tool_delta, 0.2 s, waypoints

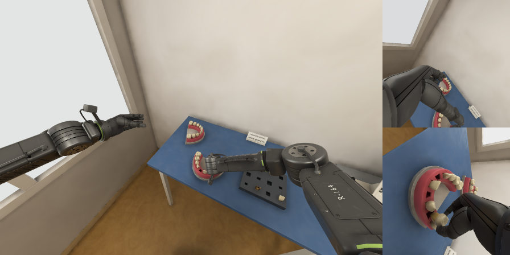R 144 648 411, 65 72 23, -60 31 74, 15, tips 13 19 104, 12 56 105, 6 38 53, -9 36 47, -18 35 43. L -180 310 379, 91 26 32, 39 -29 -87, 81, tips 13 10 103, 18 -89 104, 3 -89 105, -11 -90 102, -24 -88 86. Base. Camera 739, 0 67 74, 100 0 0

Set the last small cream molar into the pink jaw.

R514507516500500500485t500509499i501490498m500499501r501499500l500500500 L500501501500500500500 B500500500
